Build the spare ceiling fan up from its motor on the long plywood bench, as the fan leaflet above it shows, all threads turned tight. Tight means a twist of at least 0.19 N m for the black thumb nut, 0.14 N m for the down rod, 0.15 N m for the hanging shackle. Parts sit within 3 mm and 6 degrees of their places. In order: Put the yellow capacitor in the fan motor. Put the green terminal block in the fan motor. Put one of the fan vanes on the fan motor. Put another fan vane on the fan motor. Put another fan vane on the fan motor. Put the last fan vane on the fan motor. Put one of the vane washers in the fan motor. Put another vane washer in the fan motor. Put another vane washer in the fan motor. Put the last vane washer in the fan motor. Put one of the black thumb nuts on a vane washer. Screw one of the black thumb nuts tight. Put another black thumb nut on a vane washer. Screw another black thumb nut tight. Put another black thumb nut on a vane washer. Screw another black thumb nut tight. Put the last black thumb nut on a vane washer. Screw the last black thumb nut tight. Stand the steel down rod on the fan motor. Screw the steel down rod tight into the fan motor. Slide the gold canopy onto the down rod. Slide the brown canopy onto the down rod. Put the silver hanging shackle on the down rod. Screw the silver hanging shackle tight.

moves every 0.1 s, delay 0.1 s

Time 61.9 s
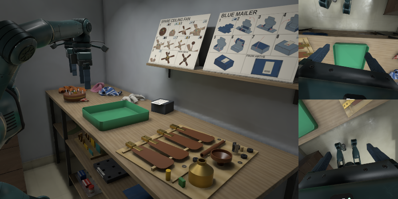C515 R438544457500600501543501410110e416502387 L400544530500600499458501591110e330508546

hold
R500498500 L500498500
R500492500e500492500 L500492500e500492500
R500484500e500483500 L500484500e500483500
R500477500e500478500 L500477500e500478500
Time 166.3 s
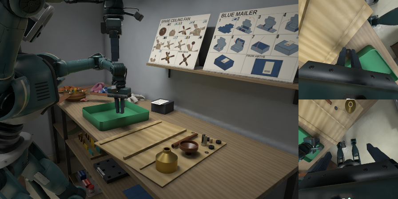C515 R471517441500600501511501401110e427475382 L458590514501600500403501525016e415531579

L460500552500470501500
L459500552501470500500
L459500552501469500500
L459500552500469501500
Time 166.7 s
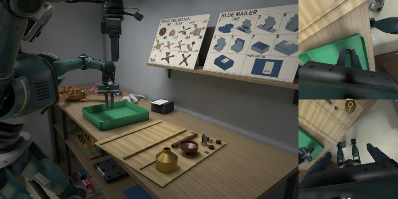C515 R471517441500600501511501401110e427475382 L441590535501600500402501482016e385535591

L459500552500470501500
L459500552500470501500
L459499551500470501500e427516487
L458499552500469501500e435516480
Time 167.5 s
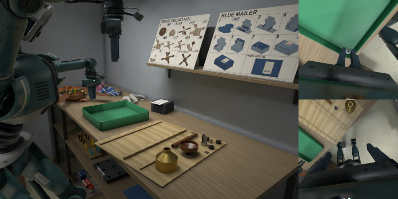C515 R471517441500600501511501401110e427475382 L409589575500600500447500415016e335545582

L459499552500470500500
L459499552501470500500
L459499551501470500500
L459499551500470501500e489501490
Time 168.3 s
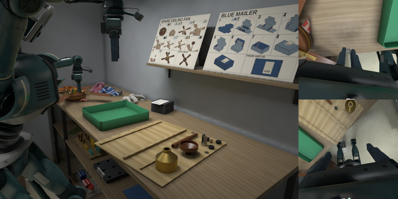C515 R471517441500600501511501401110e427475382 L372588621501600499537499407016e319542570

L461500551501470501500e512500511
L462501549500471501500e516498514
L464501546500473500500e520496517
L468502542501476500500
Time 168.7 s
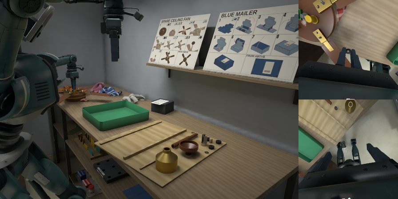C515 R471517441500600501511501401110e427475382 L356588641500600499572499431016e326541575

L472504537501479500500
L478508530501483501500
L485510522500487501500
L492510512
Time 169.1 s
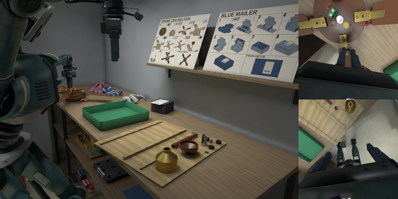C515 R471517441500600501511501401110e427475382 L344590656500600500589499454016e336540582

L498509504
L500505501501500500500
hold
hold
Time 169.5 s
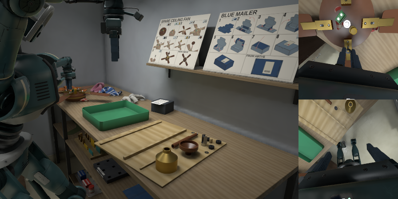C515 R471517441500600501511501401110e427475382 L343593657500600500591500458016e337541583

hold
L501507500
L500513501
L500514501
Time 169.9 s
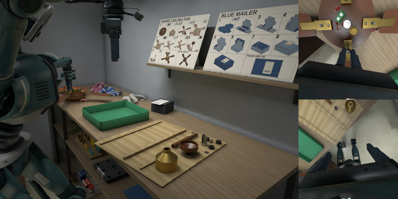C515 R471517441500600501511501401110e427475382 L343596658500600500590500457016e338542583

L500511501
L500510500
L500508500
L500505500
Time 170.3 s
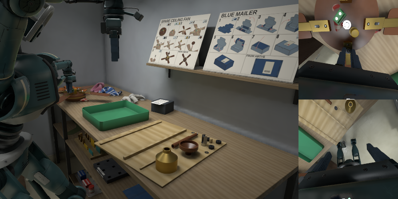C515 R471517441500600501511501401110e427475382 L343601658500600500590500457016e338544583

hold
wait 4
L500501500
hold
hold
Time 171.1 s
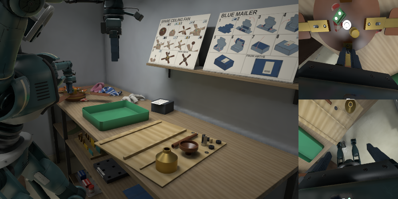C515 R471517441500600501511501401110e427475382 L343601658500600500590500457016e338544583

L500493500
L500486499
L500489499
L500496500
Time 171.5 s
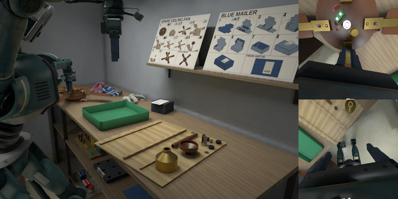C515 R471517441500600501511501401110e427475382 L343597657500600500591500457016e337542583

hold
hold
L500504500
L500508500501500500500
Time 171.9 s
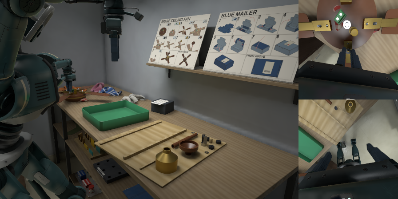C515 R471517441500600501511501401110e427475382 L343598658500600500590500457016e338542583

L500509501
L500508501
L500505500
L500502500
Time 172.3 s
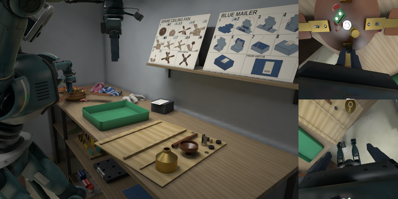C515 R471517441500600501511501401110e427475382 L343601658500600501590500457016e337544583

hold
hold
L500500500500500500510
hold
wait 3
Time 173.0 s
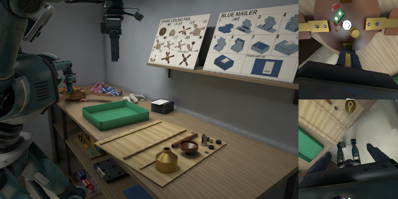C515 R471517441500600501511501401110e427475382 L343601658500600501590500457020e337544583

hold
hold
hold
L500489500
L500479500
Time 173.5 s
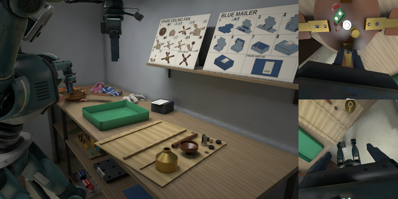C515 R471517441500600501511501401110e427475382 L343601658500600501590500457026e337544583

L500477499
L500481499
L500489500
hold
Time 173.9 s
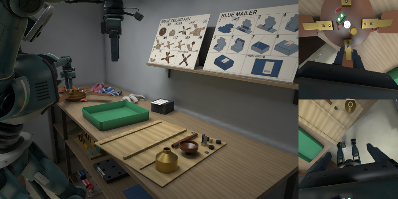C515 R471517441500600501511501401110e427475382 L343591658500600501590500457026e337540583

hold
hold
B501499495
B503497482
B505493464
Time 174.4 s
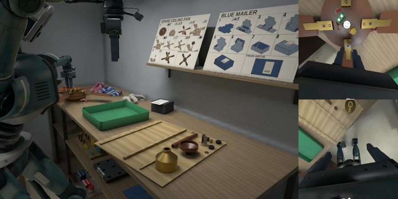C515 R471517441500600501511501401110e427475381 L344591658500600501590500457026e337540583

B508489449
B509486440
B510486439
B508488446
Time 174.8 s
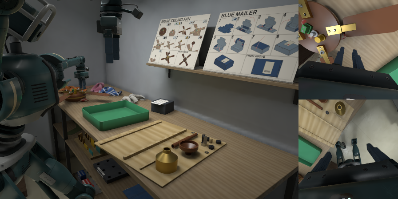C515 R471517423500600501497501400110e420475370 L375591655501600501584500445026e358540582

L499500501 B506492460
B503496479
B502498489
B504497481
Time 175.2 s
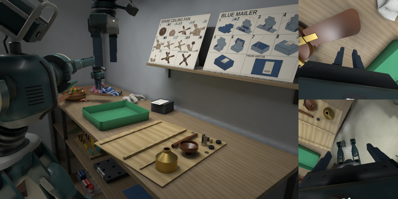C515 R470517406500600501485501401110e412475361 L402591649500600501576500435026e377540578

B508494463
B511491447
B513489439
B513489440
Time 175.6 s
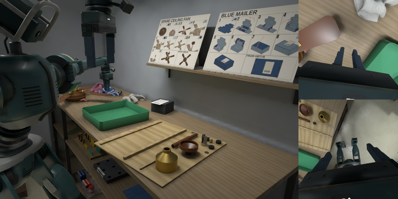C515 R468517395500600501475501403110e406475355 L424591643501600501570500428026e392540575

B511491448
B508494463
B504497482
hold
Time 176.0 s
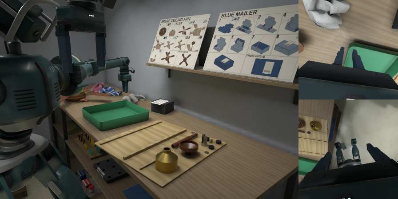C515 R462517375501600501460501408110e394475346 L459591627500600501557500418026e416540565

hold
hold
hold
hold
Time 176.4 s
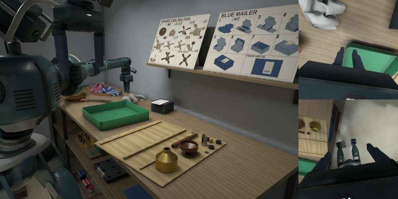C515 R462517376501600501460501408110e394475346 L458591627501600501558500418026e416540565

hold
L509500486500509500500
L519499469500518500506
L526499456500526500500
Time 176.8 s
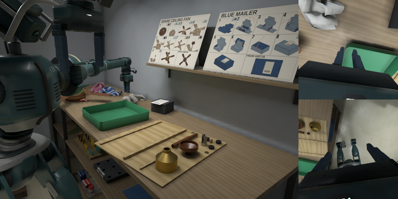C515 R462517376500600501460501408110e395475346 L461591623501600500550500413026e412541565

L531499449500530500500
L533500445500532500500
L533500444500532500500
L534499444500533500500
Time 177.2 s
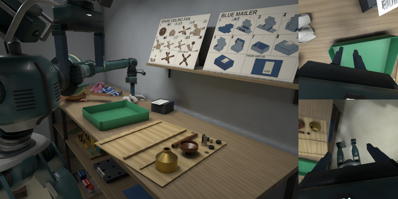C515 R462517376500600501460501408110e395475346 L474591602501600501509501400032e409542565

L534499444499533500500
L534500444499532500500
L533500445500532500500e524500500
L534500445500533500500e527500499
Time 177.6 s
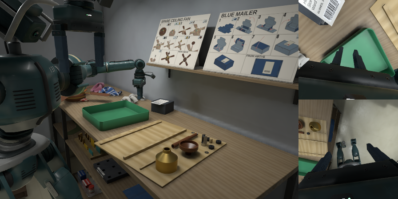C515 R462517376500600501460501408110e395475346 L488591578501600500462501407032e416541565

L534500445499532500500e530497498
L533500445499532500500e536497495
L533500445500532500500e538496494
L534499445500532500500e540494491
